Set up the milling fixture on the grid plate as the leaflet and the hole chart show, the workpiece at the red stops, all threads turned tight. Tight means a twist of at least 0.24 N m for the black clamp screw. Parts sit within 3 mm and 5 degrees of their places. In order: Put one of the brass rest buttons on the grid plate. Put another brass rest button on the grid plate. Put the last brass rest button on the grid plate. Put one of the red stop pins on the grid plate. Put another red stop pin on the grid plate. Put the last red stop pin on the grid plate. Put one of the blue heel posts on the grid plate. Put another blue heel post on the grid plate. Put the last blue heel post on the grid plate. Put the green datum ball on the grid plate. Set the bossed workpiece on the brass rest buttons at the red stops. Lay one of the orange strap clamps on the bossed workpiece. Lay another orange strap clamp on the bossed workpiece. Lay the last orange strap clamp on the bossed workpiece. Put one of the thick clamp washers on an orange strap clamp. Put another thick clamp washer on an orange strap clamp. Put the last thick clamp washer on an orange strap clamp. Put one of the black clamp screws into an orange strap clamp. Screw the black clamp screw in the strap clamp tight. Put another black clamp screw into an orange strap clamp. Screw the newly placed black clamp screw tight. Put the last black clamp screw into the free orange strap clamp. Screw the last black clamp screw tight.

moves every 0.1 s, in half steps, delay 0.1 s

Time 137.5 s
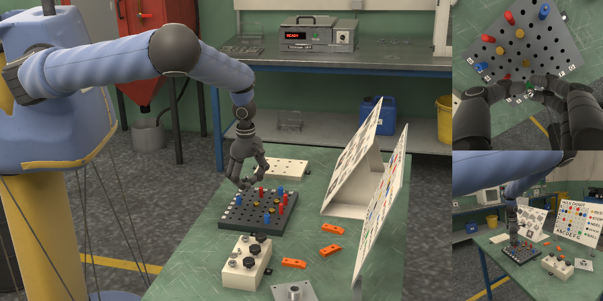C525 R493723641500600500415500448003t500486658i515512660m485511660e453585554

R438504417e439508421
R446524430e451522435
R462544451e471532456
R480548475e490536477
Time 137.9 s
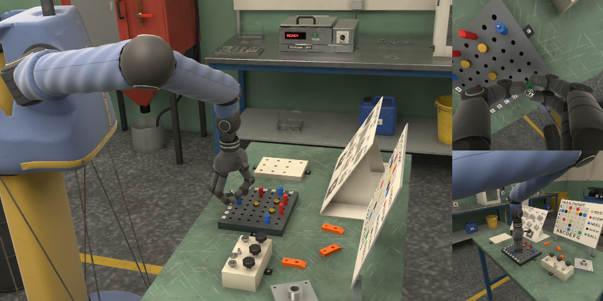C525 R483727626500600500415500448003t500486658i515512660m485511660e443587542

R493538493e500544486
R498520502e503534493
hold
hold
